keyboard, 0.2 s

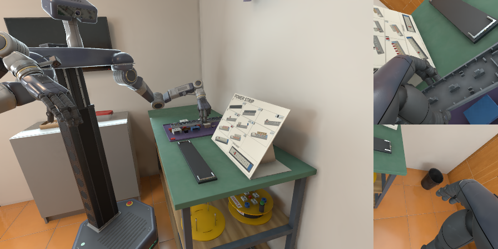R -377 141 520, 0 100 0, 94 0 -35, 96, tips 15 -12 123, 21 106 124, 4 106 125, -13 107 122, -28 104 102. L 78 364 1121, 1 100 -1, -18 1 98, 50, tips 15 -14 124, 24 -79 125, 7 -79 125, -10 -41 57, -21 -40 52. Base. Camera 454, -2 33 95, 100 6 0

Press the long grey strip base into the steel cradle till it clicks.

L> a1 r1 x15 little 0 -1 -1
